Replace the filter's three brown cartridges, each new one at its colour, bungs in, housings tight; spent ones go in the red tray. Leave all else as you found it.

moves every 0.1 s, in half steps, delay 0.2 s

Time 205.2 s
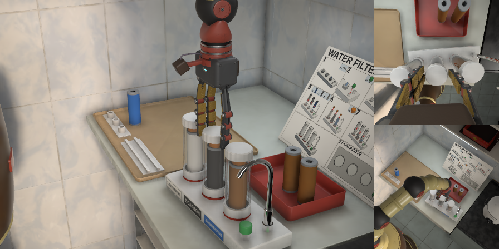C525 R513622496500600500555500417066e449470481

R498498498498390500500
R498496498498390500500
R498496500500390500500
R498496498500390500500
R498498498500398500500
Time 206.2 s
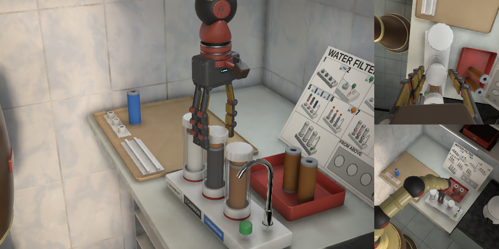C525 R513622496500600500580500560066e449470481

R498496498502504500460
R498496498502510500460
R498496498500520500460
R498496498500536500500
R498498498500568500500
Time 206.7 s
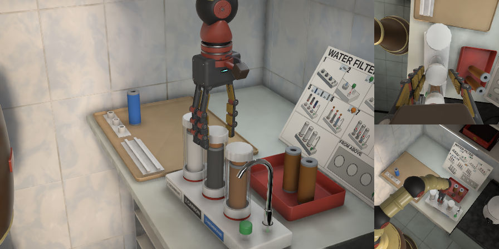C525 R513622496500600500583500556066e449470481

R498498498500598500500
R498498498500610500460
R498496498500614500490
R498496498500614500490
R498496498500614500490
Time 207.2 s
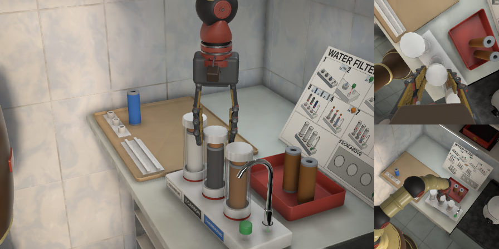C525 R513622496500600500598500481055e449470481

R498496498502614500500
R500496498502614498500
R500496498500614498500
R500496498500614500500
R500496498500614500500
